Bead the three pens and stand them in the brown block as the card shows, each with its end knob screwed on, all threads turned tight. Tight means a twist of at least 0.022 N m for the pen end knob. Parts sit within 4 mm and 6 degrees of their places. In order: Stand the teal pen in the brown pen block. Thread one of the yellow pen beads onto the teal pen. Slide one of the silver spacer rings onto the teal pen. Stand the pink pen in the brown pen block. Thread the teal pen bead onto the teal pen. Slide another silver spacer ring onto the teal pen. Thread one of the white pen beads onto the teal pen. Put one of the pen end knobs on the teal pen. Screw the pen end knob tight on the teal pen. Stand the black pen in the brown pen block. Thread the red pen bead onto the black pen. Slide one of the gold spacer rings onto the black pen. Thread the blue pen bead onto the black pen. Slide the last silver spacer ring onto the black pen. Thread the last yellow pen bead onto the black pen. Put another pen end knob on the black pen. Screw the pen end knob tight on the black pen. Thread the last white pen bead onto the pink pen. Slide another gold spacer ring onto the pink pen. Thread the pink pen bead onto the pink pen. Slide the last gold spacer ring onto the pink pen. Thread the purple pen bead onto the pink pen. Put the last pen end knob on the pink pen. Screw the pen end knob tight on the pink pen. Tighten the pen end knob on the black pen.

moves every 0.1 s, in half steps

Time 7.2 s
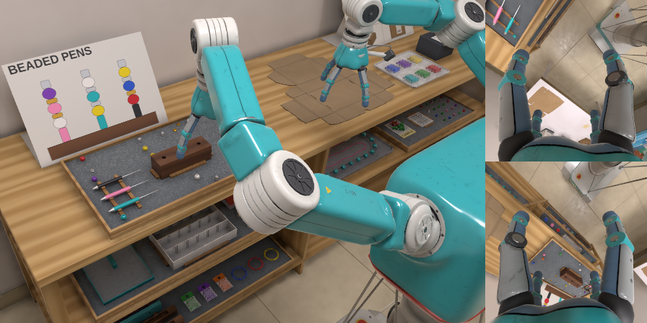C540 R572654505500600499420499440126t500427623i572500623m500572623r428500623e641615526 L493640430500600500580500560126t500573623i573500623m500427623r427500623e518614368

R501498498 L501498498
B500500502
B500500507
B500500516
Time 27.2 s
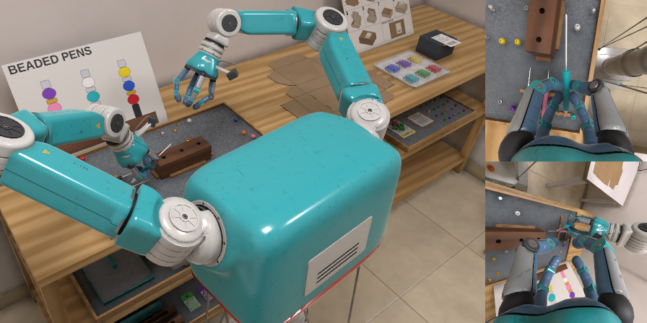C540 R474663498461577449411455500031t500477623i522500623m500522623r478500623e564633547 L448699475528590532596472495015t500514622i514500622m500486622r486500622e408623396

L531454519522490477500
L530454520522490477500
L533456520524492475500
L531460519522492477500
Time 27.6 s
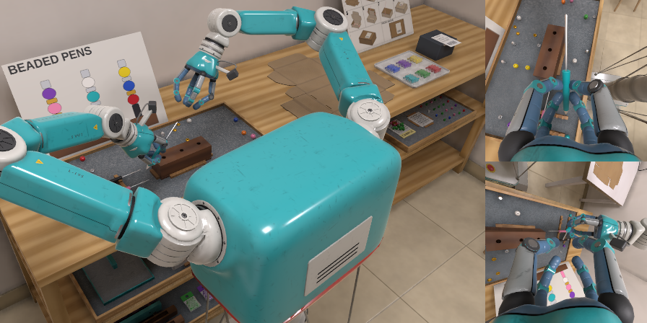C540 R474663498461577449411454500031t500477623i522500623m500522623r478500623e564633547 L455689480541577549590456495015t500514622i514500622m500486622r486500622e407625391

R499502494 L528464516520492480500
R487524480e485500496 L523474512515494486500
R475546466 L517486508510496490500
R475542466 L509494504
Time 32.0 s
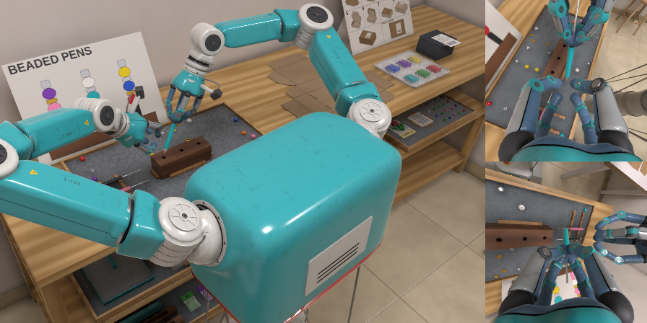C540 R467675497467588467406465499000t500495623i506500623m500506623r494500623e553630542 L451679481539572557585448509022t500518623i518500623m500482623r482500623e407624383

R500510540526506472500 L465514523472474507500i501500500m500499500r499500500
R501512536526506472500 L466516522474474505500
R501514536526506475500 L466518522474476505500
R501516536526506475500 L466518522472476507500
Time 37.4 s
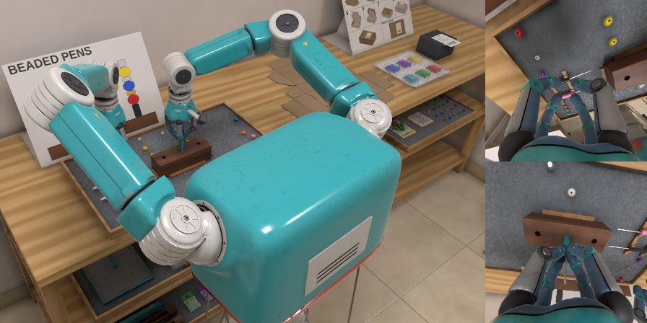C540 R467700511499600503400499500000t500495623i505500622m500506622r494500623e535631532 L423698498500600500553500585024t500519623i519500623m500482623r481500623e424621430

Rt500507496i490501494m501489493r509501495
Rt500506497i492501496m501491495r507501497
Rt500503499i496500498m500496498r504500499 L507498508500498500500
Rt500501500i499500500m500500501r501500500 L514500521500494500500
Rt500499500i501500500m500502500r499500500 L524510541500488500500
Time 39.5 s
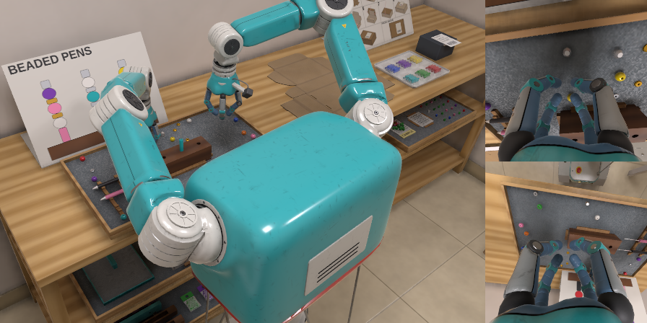C540 R496681514499600504400499500020t500483623i516500623m500516623r483500623e563617540 L438717525500600500526500597024t500519623i519500623m500482623r481500623e442644455

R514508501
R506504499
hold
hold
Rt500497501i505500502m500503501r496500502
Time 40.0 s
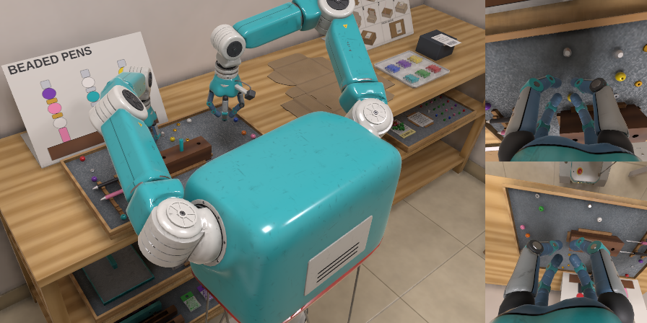C540 R497682515499600504400499500020t500483623i516500623m500517623r483500623e564618540 L438717525500600500526500597024t500519623i519500623m500482623r481500623e442644455

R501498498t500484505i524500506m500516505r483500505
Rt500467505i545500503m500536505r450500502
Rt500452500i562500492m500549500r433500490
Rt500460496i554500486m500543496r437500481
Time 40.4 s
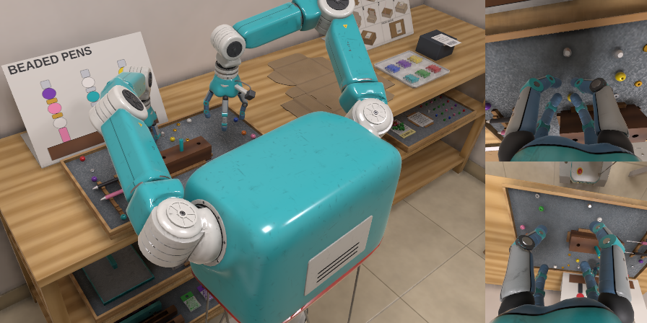C540 R497682515499600504400499500094t500445628i564500626m500553628r433500625e564618540 L438717525500600500526500597024t500519623i519500623m500482623r481500623e442644455

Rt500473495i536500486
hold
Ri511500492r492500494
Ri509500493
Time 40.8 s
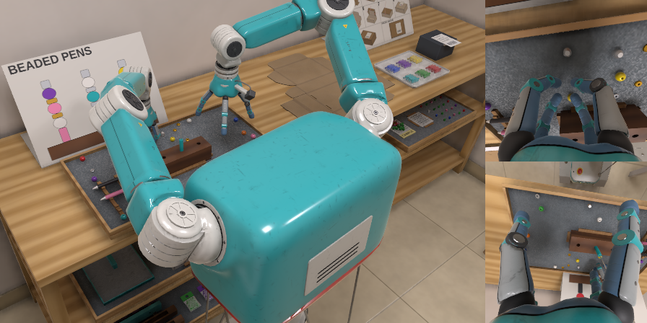C540 R497682515499600504400499500126t500427624i589500614m500572624r406500610e564618540 L438717525500600500526500597024t500519623i519500623m500482623r481500623e442644455

hold
hold
Le492508497
R503498500t500506500m500495500 L506496502
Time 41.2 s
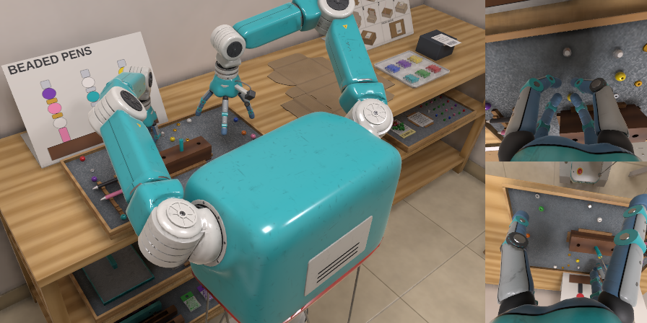C540 R497682515499600504400499500126t500427623i596500608m500572623r404500608e564618540 L438717525500600500526500597024t500519623i519500623m500482623r481500623e442645455

R507502500500496500500t500513500m500488500 L517490510504500501500
R516508499500492500500 L536484522507500500500
R524518501500486500500t500510499m500490499 L557482531509500502500
R529530504498482499500t500507499m500490499 L568486539512500501500
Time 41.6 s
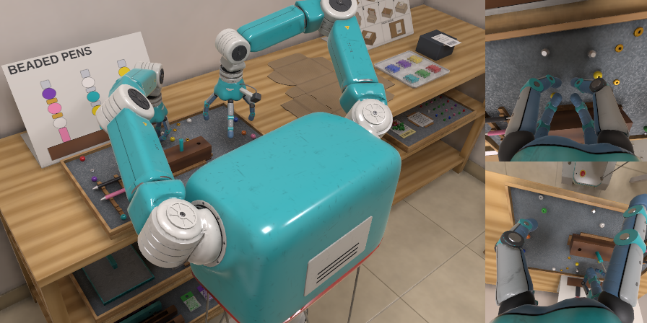C540 R501686515499600503400499492104t500441623i596500608m500559623r404500608e567619542 L447714530499600505526495597024t500519623i519500623m500482623r481500623e446645457

R532536504498480499500t500505500m500489500e522514514 L565494539512500501500
R532538504498478499500t500505500m500488500e523514512 L554502531509500502500
R533540503498478499500t500506500m500488499 L536506519507500500500e517516510
R533542503498478499500t500507500m500488496 L520508510e504516505
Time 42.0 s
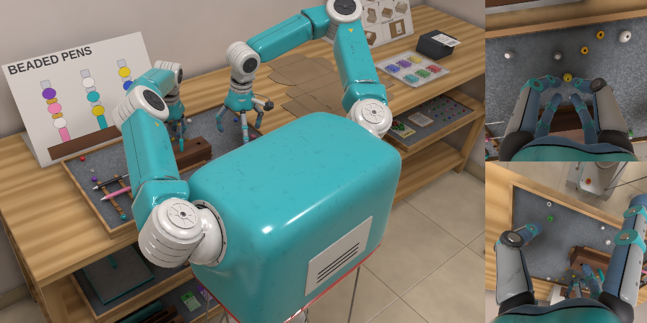C540 R508695516499600502403500475084t500448623i596500608m500545623r404500608e572623545 L457715537499599511526489596024t500519623i519500623m500482623r481500623e453647460

R532540504500478500500t500508500m500488492e512516507 L509506504503500500500e499512502
R532540504500478500500t500508500m500486489e520522513 L504504501e497510500
R532540504498476499500t500508498m500488491e521528516
R532544504498476499500t500508496m500489495
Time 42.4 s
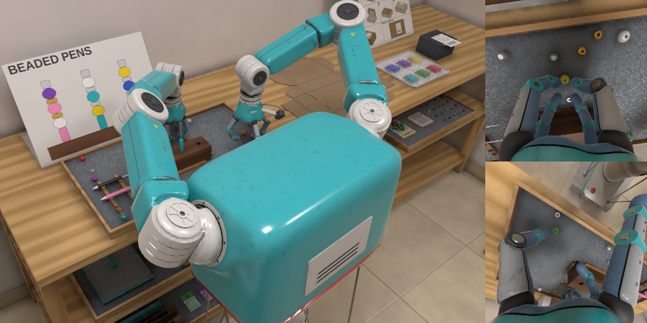C540 R515705517500600501409500459059t500458622i596500608m500530612r404500608e576628548 L458716537499599512526489596024t500519623i519500623m500482623r481500623e453649460

R530542503498478499500t500510492m500489498
R529540502498480499500t500512490m500494500
R528536503500480500500t500512492m500495500
R523532502500482500500t500509495m500496500
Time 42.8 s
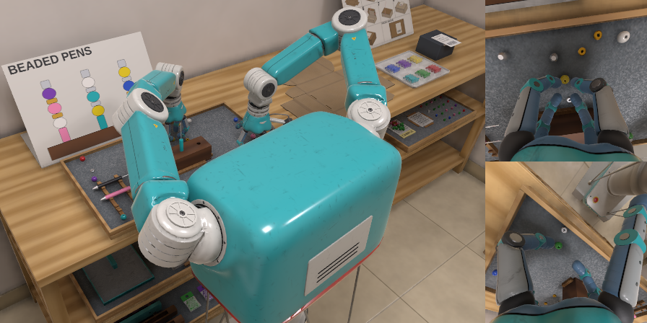C540 R521714518500600501417500445037t500471612i596500608m500522611r404500608e580634550 L458716537499599512526489596024t500519623i519500623m500482623r481500623e453649460

R514524501500488500500t500506498
R510516500500492500500t500505499
R507510500500494500500t500505500
R506506499500496500500t500503499m500499499
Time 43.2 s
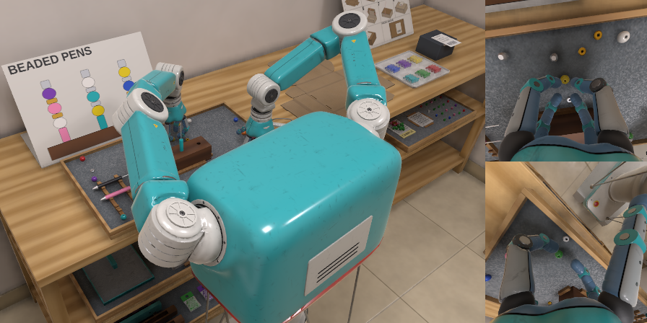C540 R523718519500600500420500440028t500478611i596500608m500519611r404500608e582636551 L458716537499599512526489596024t500519623i519500623m500482623r481500623e453649460

R503504500t500503499i499500501m500496498r502500502
R501502498500498500500t500503500i499500500m500499500r499500500
Rt500501500m500497499r501500501
Rt500500501m500502501r500500499
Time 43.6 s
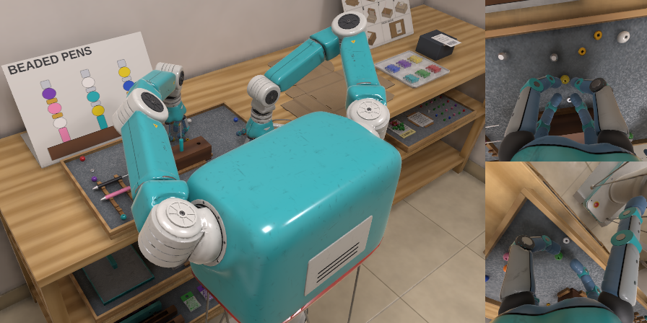C540 R523719519500600500421500439023t500480611i593500611m500517610r405500609e582637551 L458716537499599512526489596024t500519623i519500623m500482623r481500623e453649460

Rt500501501i502500498r499500499
Ri502500498m500502501
Rt500501500i502500498r498500498
Rr497500498
Ri502500498
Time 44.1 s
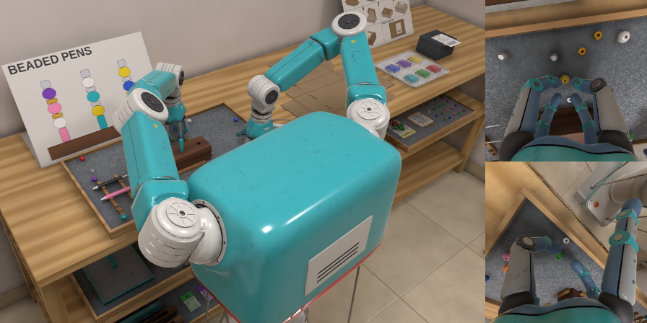C540 R523719519500600500421500439024t500481611i591500613m500519611r405500610e581637551 L458716537499599512526489596024t500519623i519500623m500482623r481500623e453649460

Ri502500498r498500498
Rr499500499
Le494508498
L503496500
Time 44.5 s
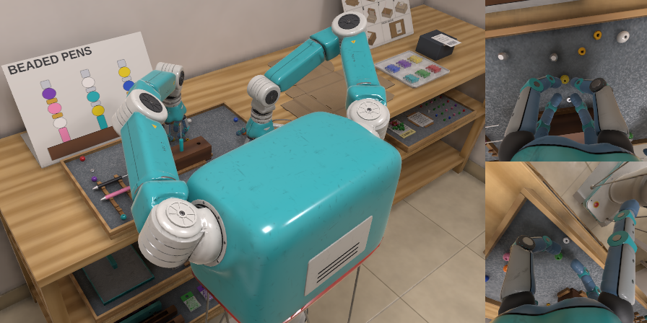C540 R523719519500600500421500439024t500481611i590500614m500519611r404500608e581637551 L458716537499599512526489596024t500519623i519500623m500482623r481500623e452649460

L500498500t500498500i498500500m500501500r502500500e494516501
L498510503t500496498i495500498m500505498r505500498
L494526508t500499500i498500500m500501500r502500500
L497528508
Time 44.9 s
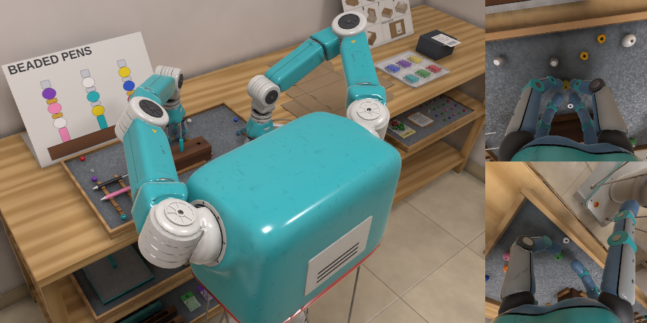C540 R523719519500600500421500439024t500481611i590500614m500519611r403500608e582637551 L457719538499599512526489596019t500516622i516500622m500484622r484500622e453654460

L499520504500500503500i501500501m500499501r499500501
R501496498 L500508500
hold
hold
Lt500496499i497500500m500502500r503500500
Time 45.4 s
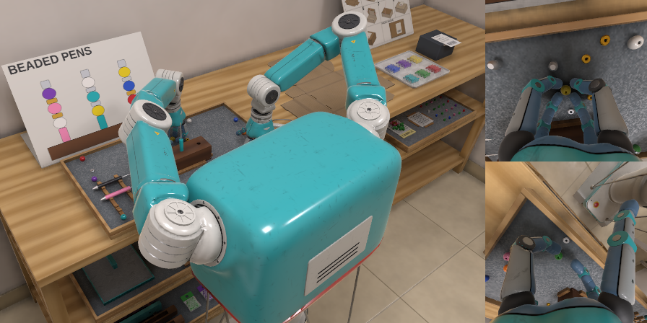C540 R523719519500600500421500439024t500481611i590500614m500519611r403500608e582637551 L457722539498599512526489596020t500517623i517500623m500484623r483500623e455657461

Lt500494499i495500500m500504500r505500500
L500500500t500495500
Lt500496500i495500500m500504500r505500500
Lt500501500i499500500m500499500r501500500
